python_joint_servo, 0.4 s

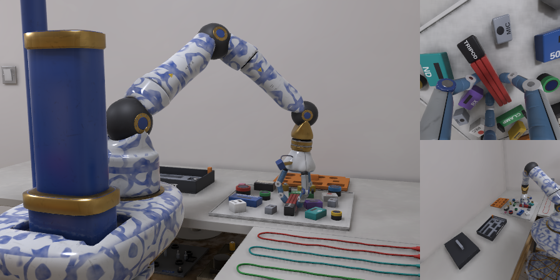R joints 24 49 -32 94 35 51 -103, 407 -344 32, -1 8 -100, 85 53 3, 39, tips 0 -27 146, 24 14 147, -24 13 146. Torso joints 527. Base. Camera -862 -522 401, 93 32 -15, 33 -94 -1
arm.servo_j([0.418, 0.861, -0.554, 1.640, 0.605, 0.888, -1.799])
arm.gripper.move(0.039)
arm.move_thumb(0.000, -0.027, 0.146)
arm.move_index(0.024, 0.014, 0.147)
arm.move_middle(-0.024, 0.013, 0.146)
torso.move(0.527)
base.move(0.000, 0.000, 0.000)

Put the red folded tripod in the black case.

arm.servo_j([0.407, 0.836, -0.564, 1.645, 0.591, 0.905, -1.783])
arm.gripper.move(0.019)
arm.move_thumb(0.000, -0.018, 0.144)
arm.move_index(0.013, 0.008, 0.142)
arm.move_middle(-0.015, 0.010, 0.143)
